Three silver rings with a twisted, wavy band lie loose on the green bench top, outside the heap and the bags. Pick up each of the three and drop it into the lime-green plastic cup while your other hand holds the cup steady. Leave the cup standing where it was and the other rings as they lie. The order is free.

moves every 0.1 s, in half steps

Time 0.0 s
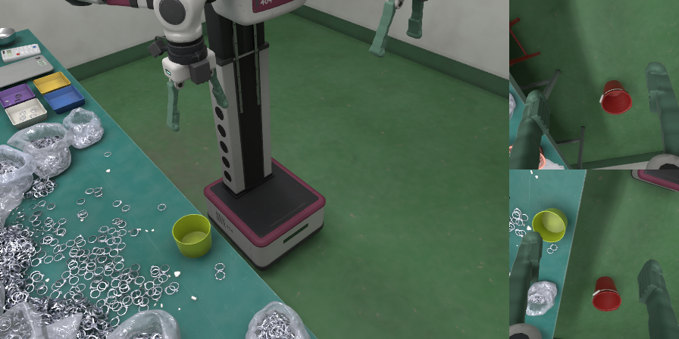C543 R466608407500600500579500562100e413551441 L563584425500600500579500562100e563542484

hold
R498508494498498498500 L500502500500496504500
R495520486498494496500 L500506498498492510500
R491536476496490494500 L500510496497486516500e520518499
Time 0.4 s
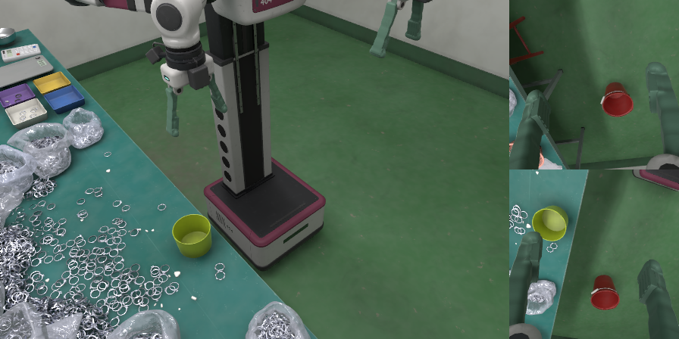C543 R465611405502600499577499564100e413552441 L563585424495600499576504565100e564542484

R488554463492486492500 L502516494497480522500e528528499
R488566455490484490500 L502518492497476526500e530532501
R486570451489482488500 L500520490497474526500
R484572449489480488500 L500520490495476528500
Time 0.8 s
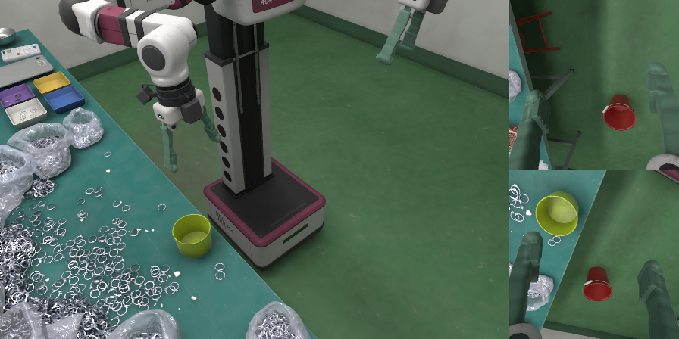C543 R462626395511599493567498574100e410566441 L563589422477597494560519577100e570549484

R484572451487480489500 L500518492495476528500
R486572451487482489500 L502518492495474528500
R484572451487482489500 L502518492495474528500
R484570451487482489500 L502518492495476528500
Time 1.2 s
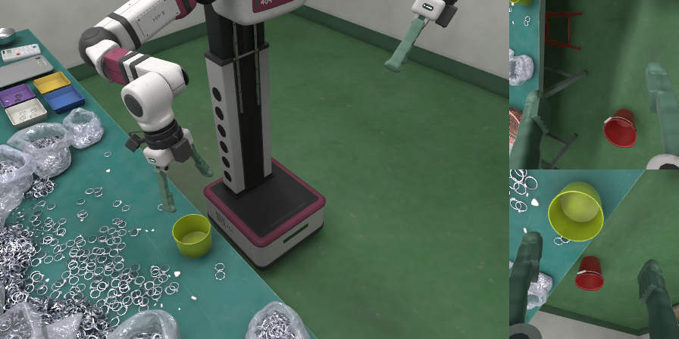C543 R458642384521597488556498583100e412587443 L563593421459590484539533586100e577561485

R486568453489482488500 L500518492495476526500
R488556463492486492500 L500516494497480522500
R491540472492490494500 L502512496499486518500
R495522484494494496500 L502506498499490512500
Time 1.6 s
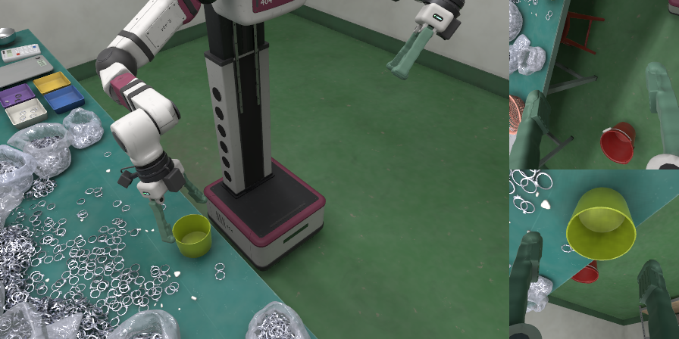C543 R455653377529595486547499588100e418598443 L563596419448582476521539590100e581570487

hold
R500500500
hold
hold
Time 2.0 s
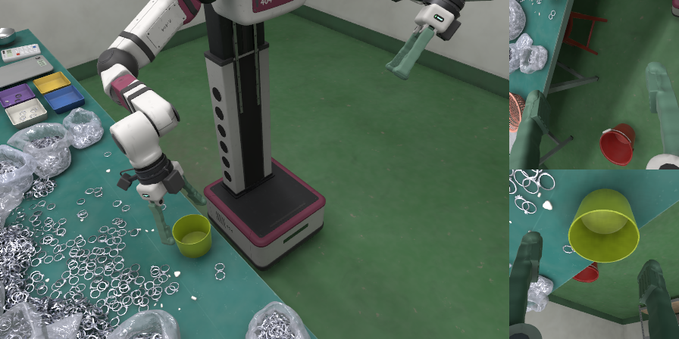C543 R455653376529595485547500588100e418599443 L563596419447581475519540590100e582572488

R506510502
R512524503
R512534505
R508540504
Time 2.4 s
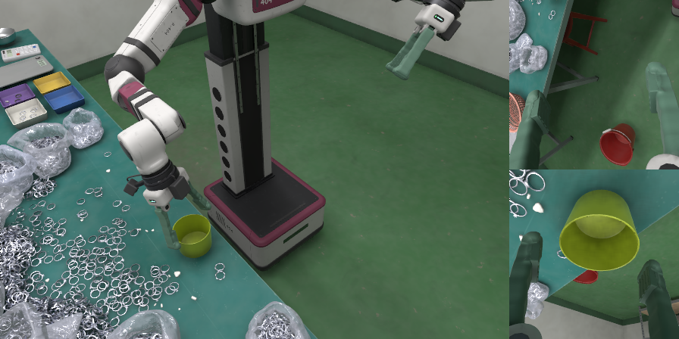C543 R457658377529595485547500588100e420603444 L563596419447581475519540590100e582572488

R504538502
R502534502498500502500
R500524502
hold
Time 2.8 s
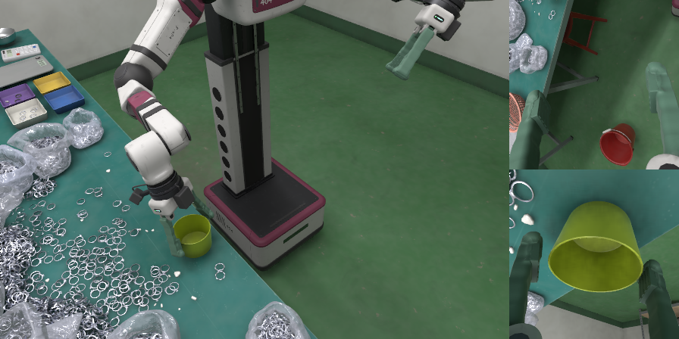C543 R458665377528595485547500588100e424608445 L563596419447581475519540590100e582572488

hold
R500500500500500500481
hold
hold
hold
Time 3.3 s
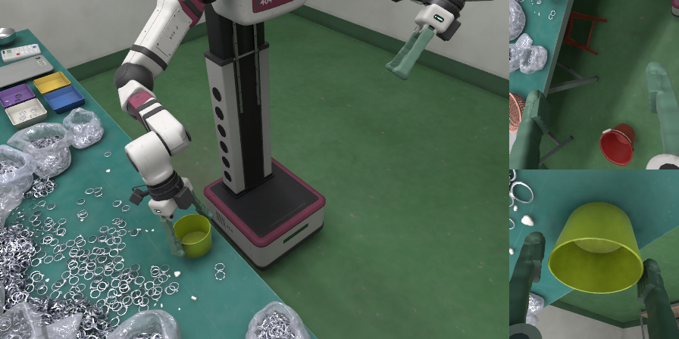C543 R458665377528595485547500588092e424608445 L563596419447581475519540590100e582572488

hold
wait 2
R500498500500500500494
hold
hold
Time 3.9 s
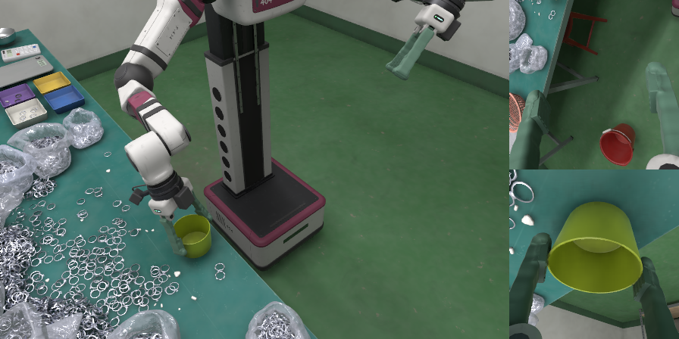C543 R458665377528595485547500588085e424608445 L563596419447581475519540590100e582572488

hold
hold
hold
R502482500 L500502498498496504500
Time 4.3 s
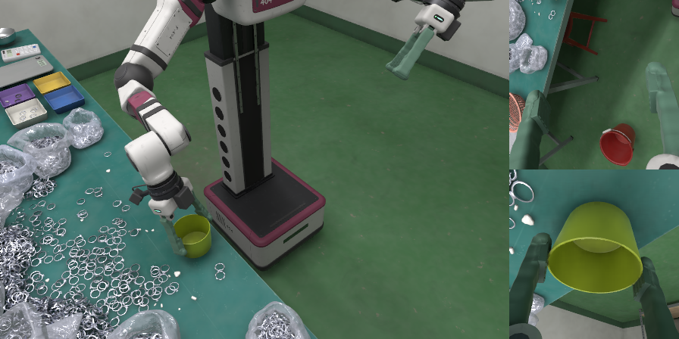C543 R458665377528595485547500588085e424608445 L563596419447581475519540590100e582572488

R506464500 L500508496499490512500
R526454503 L502512494497482518500
R552448504 L504514492495478524500
R574456503500496500500 L504518492495476528500
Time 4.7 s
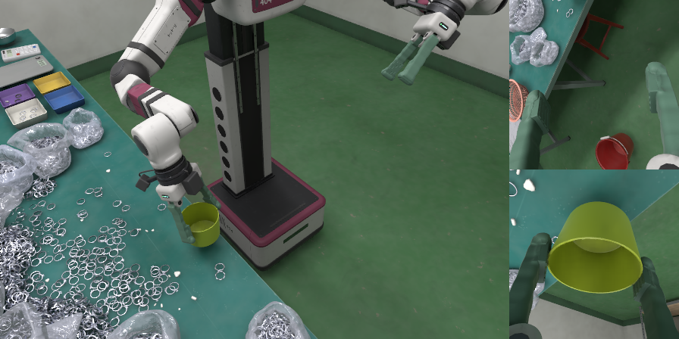C543 R464656377528595484547501588085e423605443 L563598418441573467503543590100e584579490

R588468502 L504518490495476528500
R594474500500496498500 L504518490495476528500
R592476502 L504516490495474528500
R592474504502496500500 L502516490495474528500
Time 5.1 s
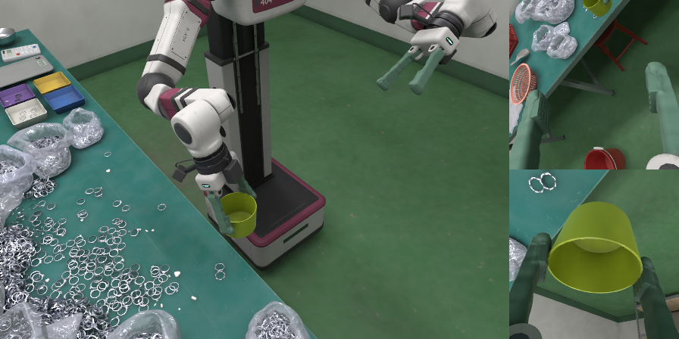C543 R486649378529594485544500590085e437612439 L564603415434557450473544586100e585591495

R592474504500496500500 L502516492495476528500
R592472504500496500500 L504518492495476526500
R590472506500496500500 L506518490495474526500
R588470508500496500500 L504516490495474528500
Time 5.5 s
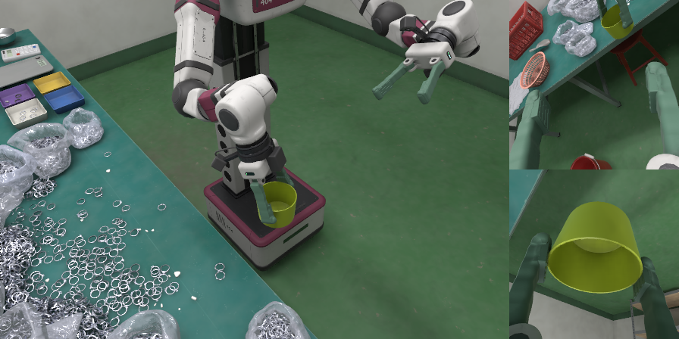C543 R506643379530595486541500591085e458615435 L565607413435541436449538577100e583602500

R589468510500496500500 L504516492495476528500
R589464514 L504516492495476528500
R587462516500496500500 L504518490495474528500
R585460516 L506518490495474526500
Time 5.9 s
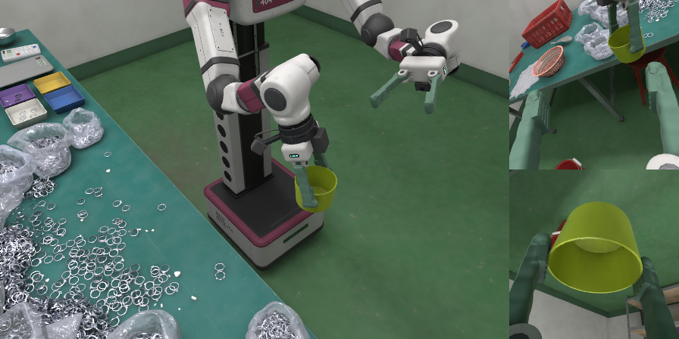C543 R526635382530595487539500592085e477613434 L566610411441525423428527564100e578612506

R585460518500496498500 L506516492495476526500
R583460520 L506516492495476526500
R581458522498496500500 L506518492495474528500
R583458522 L506516492495474528500
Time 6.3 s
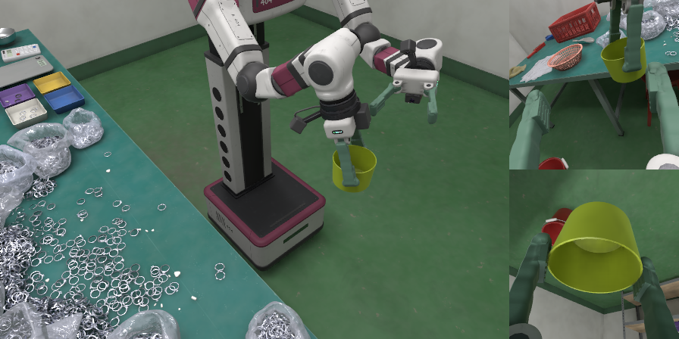C543 R544626386530595488536500593085e495607435 L567614409453512412413512548100e572620510

R583458522500498500500 L504516492495476524500
R577460520 L504512494495482520500
R569464517 L502510494497486514500
R555472513 L495506484
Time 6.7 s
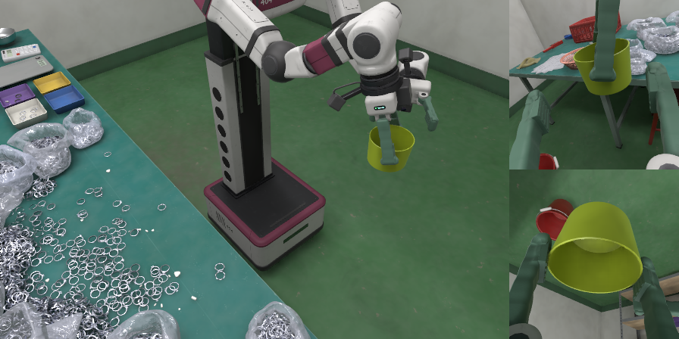C543 R561617390530595488536500593085e509596438 L568617407464503407407501536100e565624512

R536480508 L489502473500498502500
R518490505 L482498455
L477498443
L477500445
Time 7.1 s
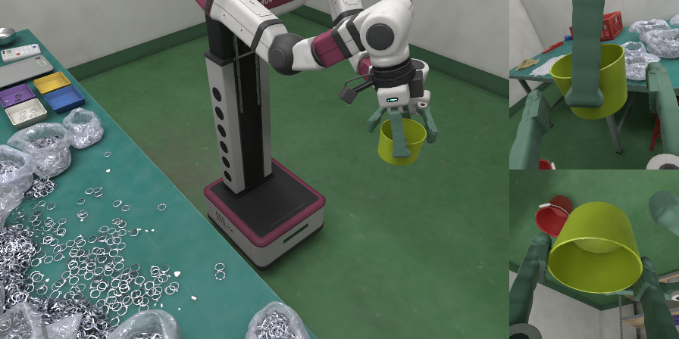C543 R564616391530594488536500593085e512593439 L564617396463503407407500537100e564618505

L482500455
L486498467
L491498478
R500498500 L498500490
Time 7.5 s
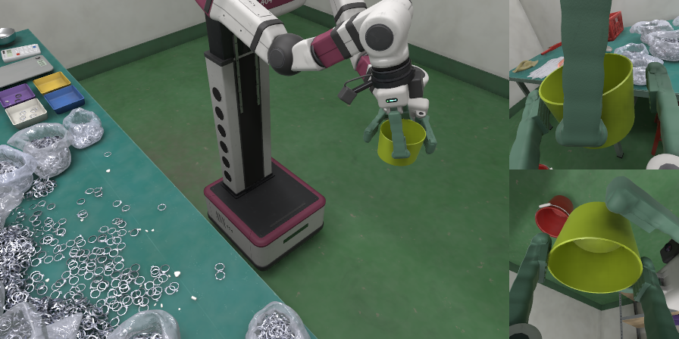C543 R564616391531594488536500593085e512593439 L561617390463503407407500537100e563611498

hold
L500500500
L500500500500500500475
hold
hold
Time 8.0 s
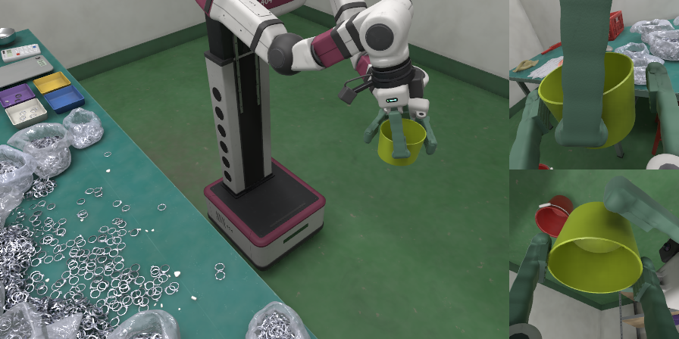C543 R564615391531594488536500593085e512593439 L561617390464503407407501536100e563610497

hold
hold
hold
hold
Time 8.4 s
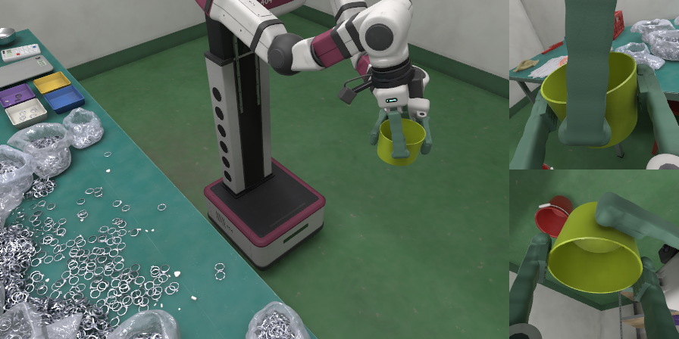C543 R564616391530595488536500593085e512593439 L562617390464503407407500536079e563610497

hold
hold
L496498502500500500495
hold
hold
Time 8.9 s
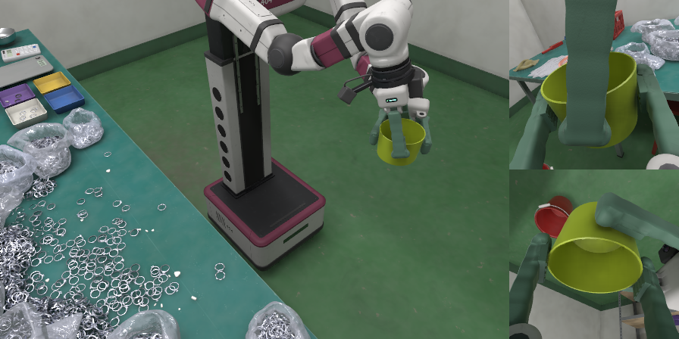C543 R564615391530595489536500593085e512593439 L562617390464504407407500536079e563610498

L498500500
hold
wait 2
R502500500500500500513
hold
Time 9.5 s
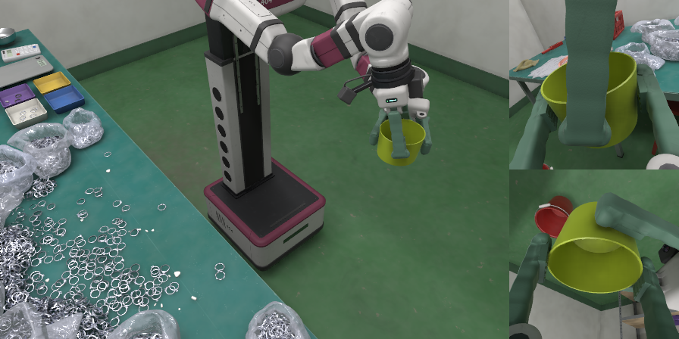C543 R564616391530595488536500593085e512593439 L562617390464503407407500536079e563610497

hold
hold
hold
hold
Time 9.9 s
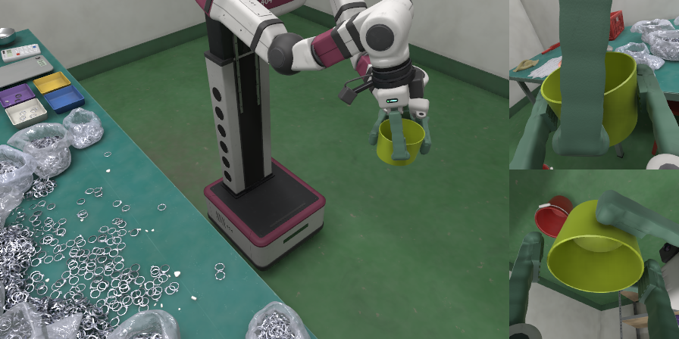C543 R564616391530595488536500593098e512593439 L561617390464503407407500536079e563610498

R500490500498500496500
R500472500492500492500
R498448498485500487500
R496428496481500481500
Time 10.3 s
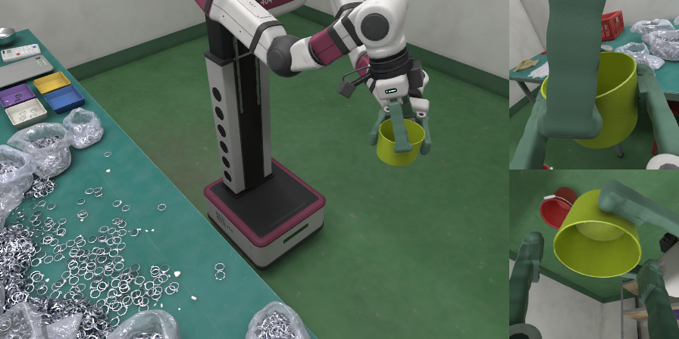C543 R564609391536592483536504593098e511594439 L561617390464503407407500536079e563610497

R475436487479502481460
R443464475479502483460
R416492462479504487460
R404506458482508493500
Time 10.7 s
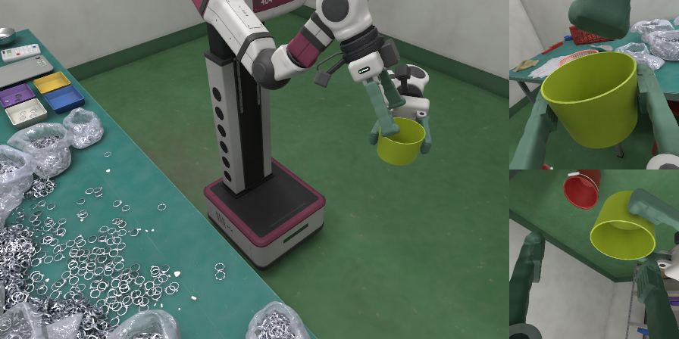C543 R553600386547582467539514591093e501601435 L562617390464503407407500536079e563610497

R400512465488510499460
R401518475492508502460
R401528487494510506460
R402536499498510510460
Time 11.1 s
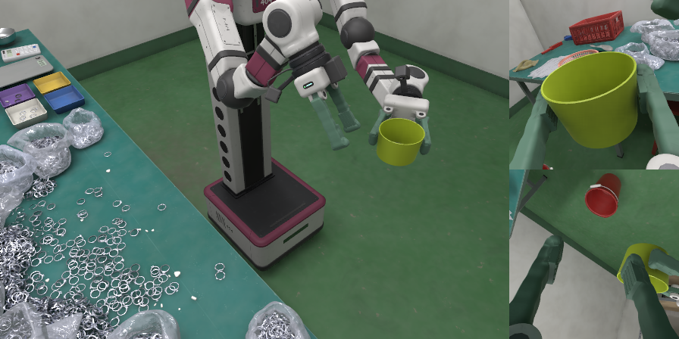C543 R531604380544579457545522586058e481609432 L561617390464503407407500536079e563610497

R404544511502510510460
R409550518504510510500
R413554524504510510500
R413554528507510512500
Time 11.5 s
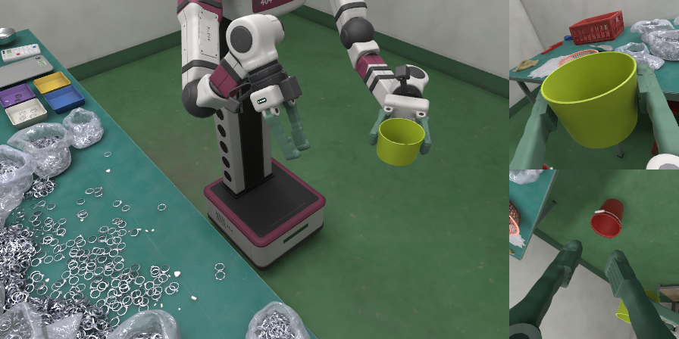C543 R511615383534583456550524583022e461615435 L561617390464503407407500536079e563610497

R413554528511510514500
R413556528515510515500
R413556530517510515500
R413554530519510513500
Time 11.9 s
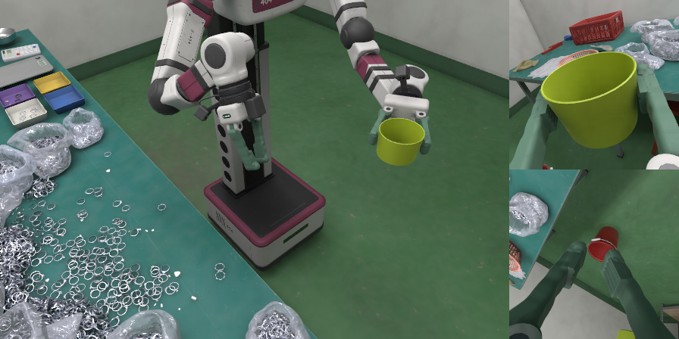C543 R491627390522590462554522581018e440615441 L561617390464503407407500536079e563610497

R411554530519510513500
R411554530519510513500
R413554530519508513500
R415552530519508511500
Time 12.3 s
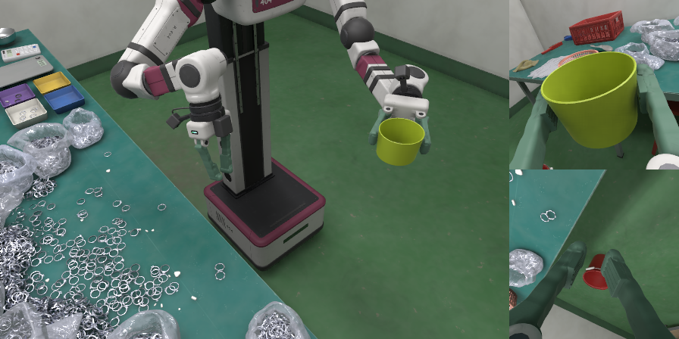C543 R474638396512595472558517580018e420606448 L561617390464503407407500536079e563610497

R415552530518510509500
R413552530518510509500
R413554530518508509500
R413554530518508507500
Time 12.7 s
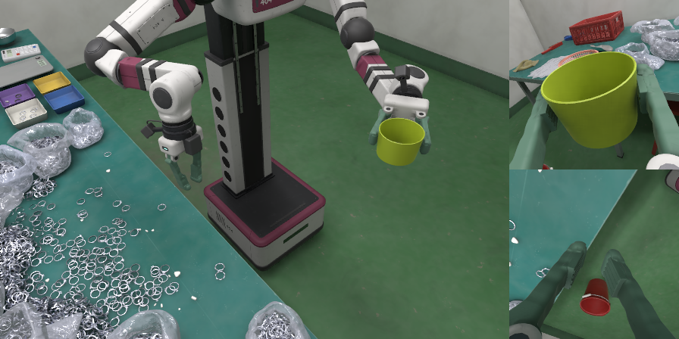C543 R453651403502599487563509577018e407596454 L561617390464503407407500536079e563610497

R417550528516506505500
R425544526514504503500
R439536523512504501500
R459526516508502500500
